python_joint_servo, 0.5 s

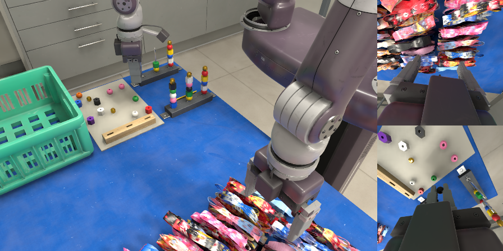R joints 30 23 36 98 1 22 -3, 368 -368 79, 1 0 -100, -48 -88 -1, 17. L joints -2 17 30 113 0 19 2, 372 179 107, 0 0 -100, 0 -100 0, 94. Torso joints 769. Base. Camera 650 329 566, -41 -61 -68, -83 56 0
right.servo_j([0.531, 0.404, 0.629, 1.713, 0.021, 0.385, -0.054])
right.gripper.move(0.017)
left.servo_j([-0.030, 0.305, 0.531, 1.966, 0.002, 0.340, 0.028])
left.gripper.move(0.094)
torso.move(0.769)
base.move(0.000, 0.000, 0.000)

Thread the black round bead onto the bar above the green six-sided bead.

right.servo_j([0.824, 0.197, 0.594, 1.870, 0.004, 0.477, -0.695])
right.gripper.move(0.000)
left.servo_j([-0.030, 0.307, 0.531, 1.964, 0.001, 0.341, 0.030])
